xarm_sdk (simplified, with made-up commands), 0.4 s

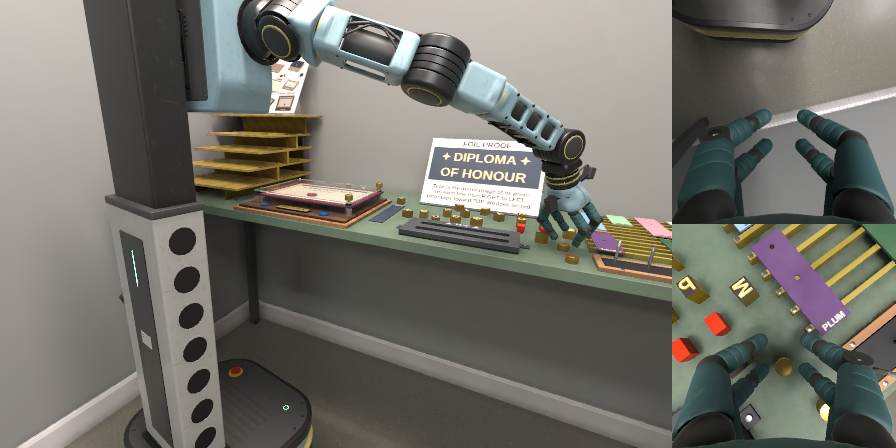R 472 -704 839, 42 -21 -88, -46 -89 0, 33, tips 18 -24 131, 19 25 131, -19 24 131, -19 -25 131. L -36 360 482, -19 0 -98, -98 0 19, 26, tips 18 21 131, 19 -21 131, -19 -21 131, -19 21 131. Base. Camera -436 -742 1074, 76 59 -29, 62 -79 2
right.set_servo_cartesian([472.3, -704.4, 838.9, -179.8, -27.9, -27.6])
right.set_gripper_position(249)
right.move_thumb(18.5, -24.3, 131.1)
right.move_index(18.6, 24.5, 131.2)
right.move_middle(-18.6, 24.4, 131.0)
right.move_ring(-18.6, -24.7, 131.1)
left.set_servo_cartesian([-36.5, 360.4, 481.5, 169.0, 0.0, -90.1])
left.set_gripper_position(194)
left.move_thumb(18.5, 21.0, 131.1)
left.move_index(18.6, -20.7, 131.2)
left.move_middle(-18.6, -20.9, 131.0)
left.move_ring(-18.6, 21.1, 131.1)
base.move(0.0, 0.0, 0.0)

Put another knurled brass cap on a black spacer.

right.set_servo_cartesian([472.7, -703.9, 824.7, -179.9, -27.9, -27.6])
right.set_gripper_position(251)
right.move_thumb(18.5, -23.8, 131.3)
right.move_index(18.6, 24.8, 131.3)
right.move_middle(-18.6, 24.2, 131.1)
right.move_ring(-18.6, -25.0, 131.2)
left.set_servo_cartesian([-36.5, 360.4, 481.5, 169.1, 0.0, -90.1])
left.set_gripper_position(196)
left.move_thumb(18.5, 21.0, 131.2)
left.move_index(18.6, -21.0, 131.3)
left.move_middle(-18.6, -21.2, 131.1)
left.move_ring(-18.6, 21.1, 131.3)
